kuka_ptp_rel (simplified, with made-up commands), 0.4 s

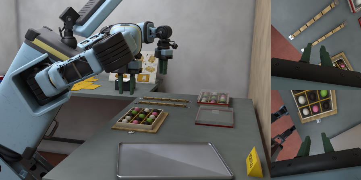R joints 150 42 -92 126 -62 92 18, 364 -152 172, 0 0 -100, 91 -41 0, 32. L joints 151 40 -113 76 -67 93 53, 588 305 173, 0 0 -100, 35 -94 0, 25. Torso joints 346. Base. Camera 279 -1422 458, 9 97 -22, 100 -9 1

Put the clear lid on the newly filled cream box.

R: PTP_REL {A1 0.11, A2 0.14, A3 0.09, A4 0.21, A5 0.09, A6 0.02, A7 0.09}
L: PTP_REL {A1 0.18, A2 0.16, A3 0.02, A4 0.39, A5 -0.01, A6 0.01, A7 0.23}
SET_base({forward 32.8, left 10.6, turn_left -10.84})
